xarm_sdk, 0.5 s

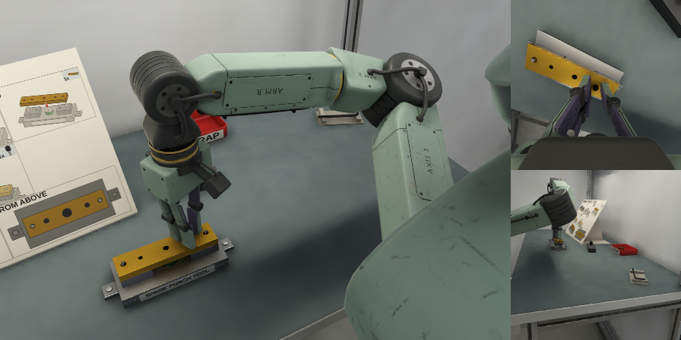R 572 115 72, 0 0 -100, 29 -96 0, 16. Base. Camera 113 305 587, 63 -44 -64, -58 -81 -2
arm.set_servo_cartesian([571.7, 115.5, 72.3, 179.8, -0.1, 17.0])
arm.set_gripper_position(113)
base.move(0.0, 0.0, 0.0)

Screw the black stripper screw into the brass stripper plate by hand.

arm.set_servo_cartesian([571.7, 115.5, 71.3, 179.8, -0.1, 23.7])
arm.set_gripper_position(0)
